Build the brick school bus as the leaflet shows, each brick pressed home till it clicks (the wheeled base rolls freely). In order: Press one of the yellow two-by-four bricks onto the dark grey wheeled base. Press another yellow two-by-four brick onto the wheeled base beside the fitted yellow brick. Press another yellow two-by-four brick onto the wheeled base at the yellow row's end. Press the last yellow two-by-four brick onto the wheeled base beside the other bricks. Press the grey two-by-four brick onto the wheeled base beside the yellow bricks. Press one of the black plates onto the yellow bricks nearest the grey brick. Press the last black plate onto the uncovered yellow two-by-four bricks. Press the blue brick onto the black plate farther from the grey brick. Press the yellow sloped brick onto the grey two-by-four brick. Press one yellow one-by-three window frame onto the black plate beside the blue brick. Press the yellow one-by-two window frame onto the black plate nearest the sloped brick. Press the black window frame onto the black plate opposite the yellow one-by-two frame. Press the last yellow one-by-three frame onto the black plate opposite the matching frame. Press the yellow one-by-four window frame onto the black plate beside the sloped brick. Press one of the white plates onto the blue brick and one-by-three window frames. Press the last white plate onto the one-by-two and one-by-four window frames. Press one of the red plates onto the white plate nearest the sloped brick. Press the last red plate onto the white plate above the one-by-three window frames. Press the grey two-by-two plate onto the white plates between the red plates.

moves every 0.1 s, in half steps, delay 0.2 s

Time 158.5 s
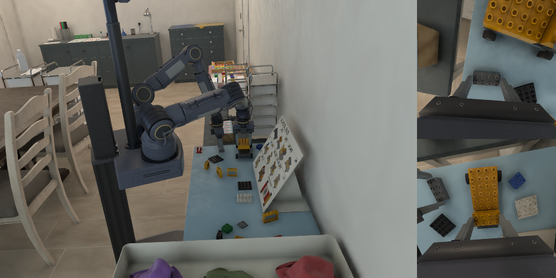C524 R535699665501600507600500491057e516604593 L503710687507600501513500401064e473578693

R503506500
R498502499
R493502500
R496506499
R498508499
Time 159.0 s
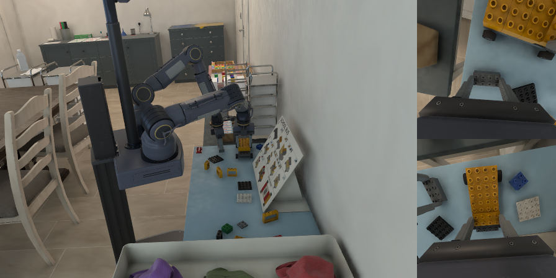C524 R535701665501600507600500491057e516606594 L503710687507600501513500401057e473578693

R500512497
R498518496
R498522496
R498524493
R498524493
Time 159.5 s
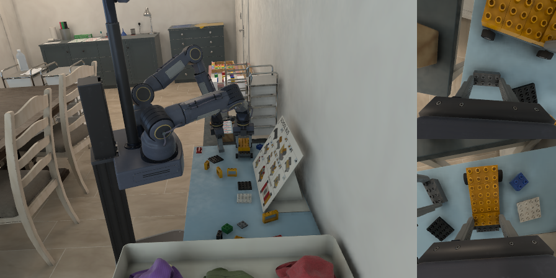C524 R535702666501600508600500491057e516606595 L503710687507600501513500401057e473578694

R498526493
hold
R498528493
hold
hold
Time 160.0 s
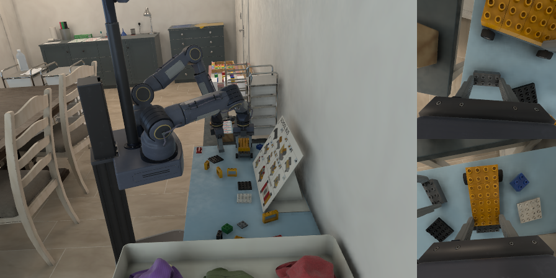C524 R535702666501600508600500491057e516607595 L503710687507600501513500401057e473578694

R499514492
R499502492497500500510
R498498493497500500507
hold
hold
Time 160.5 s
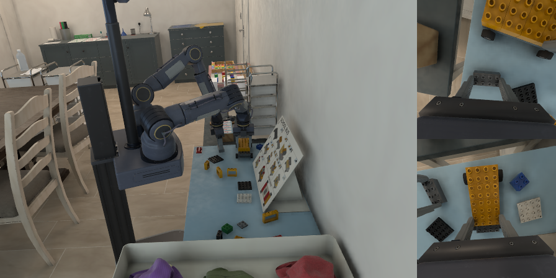C524 R535702666501600508600500491057e516607595 L503710687507600501513500401057e473578694

hold
hold
hold
hold
R498482496 L500482497500502500500
R497468490 L502464494500506500500
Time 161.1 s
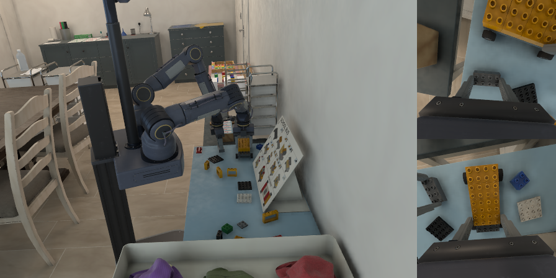C524 R535702665501600507600500491064e516606595 L503710687507600501513500401057e473578693

R496460465 L509454487501520498500
R493468435e519462437 L517456480500532500500
R491482407500498500500 L522464477500538500500
R489494390 L523470475500540500500
R488504385500496500500 L522478474500540500500
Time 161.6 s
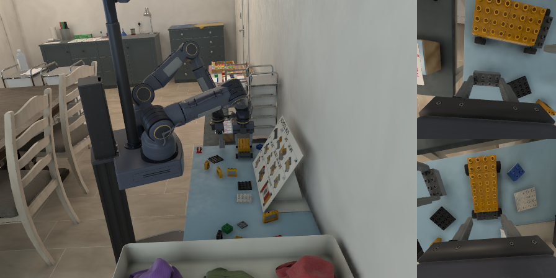C524 R534695657501600507600500491064e517599588 L506702684507600500497500400057e469573695

R488508385 L520480475500540500500
R488510385500498500500 L522484477500540500500
R488512387500498500500e501480417 L523484475500540500500
R487514389 L523486475500540500500
R488516385499498502500 L523484475500540500500
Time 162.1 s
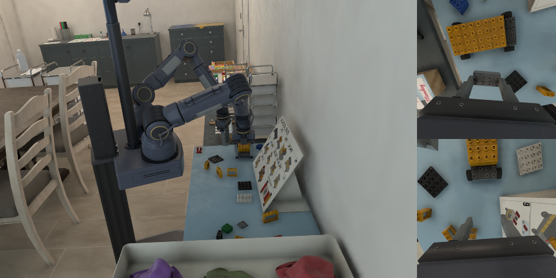C524 R531697628501600507600499493064e520589566 L512696678506600498462500407057e467573698

R488516387499496502500 L520486475498540499500
R488522387 L522488477498540499500
R488528397500498500500e491502434 L522490477500540500500
R490534409e492510442 L523488475500540500500
R492536440e499518467 L522488477501540498500
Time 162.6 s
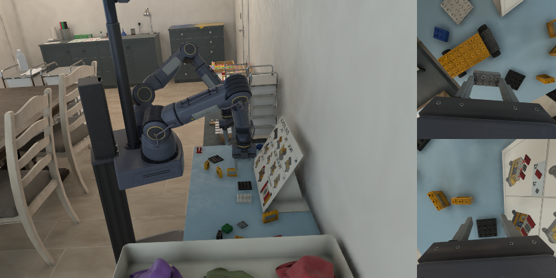C524 R528702599500600507600500496064e518584547 L518693672505600495432500427057e468576699

R495536466e505522489 L522490477501540498500
R497522490e507516500 L524492478500540500500
L524492478500540500500
L522494477500540500500
L522494477500540500500
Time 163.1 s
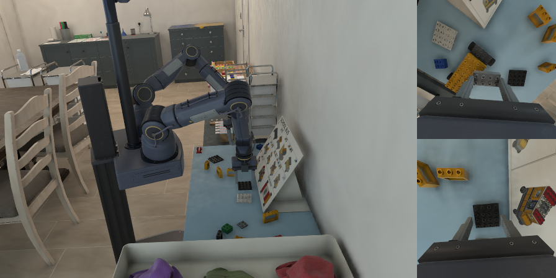C524 R527710588500600507600500496064e518588539 L524691666503600494410500456057e471580699

L523496475500542500500
R498498499500498500500 L524498478500540500500
L522504477500540500500
L523510479500538497500
L517520483500528497500
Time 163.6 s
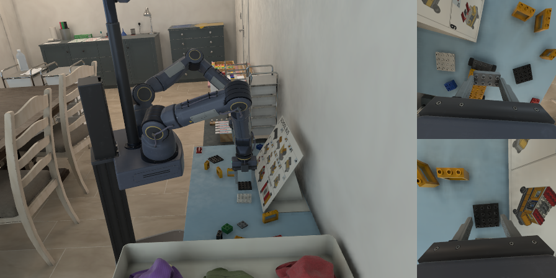C524 R527709588500600507600500497064e518588539 L531690660500600494400500490057e475585697

L510526490500518500500
L501520496500508500500
L498508499
hold
hold
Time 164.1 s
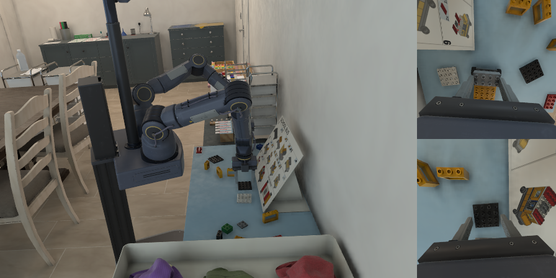C524 R527709588500600507600500497064e518588538 L534695657500600493400500509057e479592694

hold
hold
R499500502
R498500503
hold
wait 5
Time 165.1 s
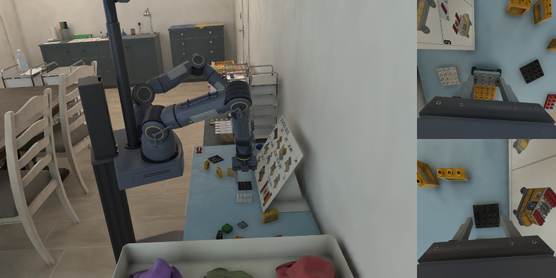C524 R527710589500600507600500497064e518588539 L534695657500600493400500509057e479592694

R498510499 L497506500
R498520499 L499514502
R497520500 L499520502
R497512500500500500482 L499520502
L499518502
L499514504
L500510503
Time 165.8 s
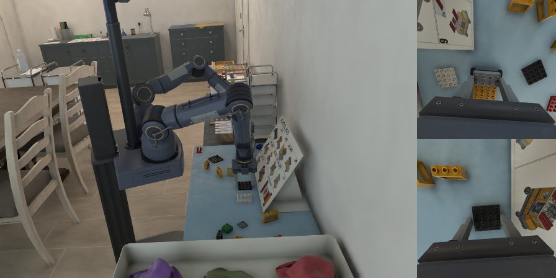C524 R527713588500600507600500497064e519590540 L534699657500600493400500509057e480594694

L499506502
L497502500
L493502500
L494506501
L497510500
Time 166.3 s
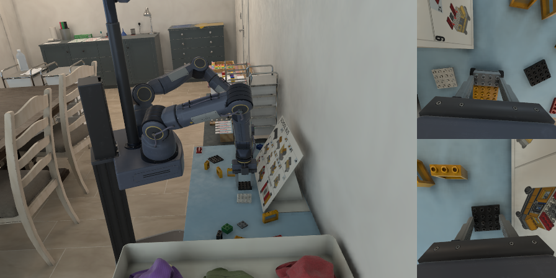C524 R527713588500600507600500497057e519591540 L534701658500600493400500509057e480596694

L498514499
L498518499
L499522502
L499526502
L499526502
